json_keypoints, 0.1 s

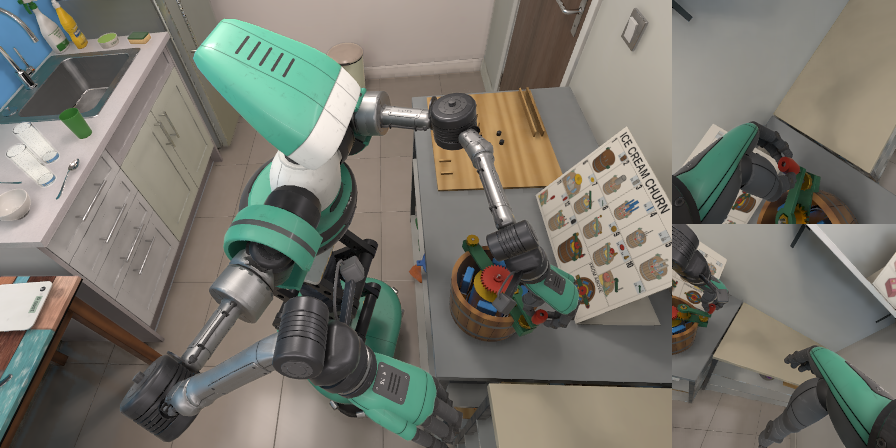R 348 -414 430, 0 0 -100, 100 -1 0, 96, tips 15 -12 123, 21 106 124, 4 106 125, -13 107 122, -28 104 102. L 557 -143 237, -2 6 -100, -99 16 3, 17, tips 15 -30 124, 24 -64 125, 5 -61 125, -10 -43 56, -22 -42 51. Base. Camera 368 -540 1004, -29 53 -80, 94 32 -13
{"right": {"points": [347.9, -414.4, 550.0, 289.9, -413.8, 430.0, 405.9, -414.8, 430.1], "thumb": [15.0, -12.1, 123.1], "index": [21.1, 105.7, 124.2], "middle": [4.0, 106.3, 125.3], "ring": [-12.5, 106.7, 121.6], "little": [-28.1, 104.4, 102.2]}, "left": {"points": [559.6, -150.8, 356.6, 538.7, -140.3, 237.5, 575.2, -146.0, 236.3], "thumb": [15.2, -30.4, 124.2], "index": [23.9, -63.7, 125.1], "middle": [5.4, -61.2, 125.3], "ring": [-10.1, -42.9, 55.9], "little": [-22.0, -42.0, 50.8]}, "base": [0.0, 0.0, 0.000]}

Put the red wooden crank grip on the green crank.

{"right": {"points": [347.8, -414.2, 550.4, 289.9, -413.6, 430.4, 405.9, -414.6, 430.5], "thumb": [14.9, -12.0, 123.1]}, "left": {"points": [558.8, -150.8, 348.9, 545.1, -141.3, 229.5, 567.2, -144.8, 228.8], "thumb": [16.2, -44.3, 120.1], "index": [22.8, -57.5, 123.4], "middle": [6.0, -53.7, 122.4], "ring": [-10.2, -43.2, 55.8], "little": [-21.5, -41.6, 51.1]}, "base": [0.1, -0.1, 0.000]}
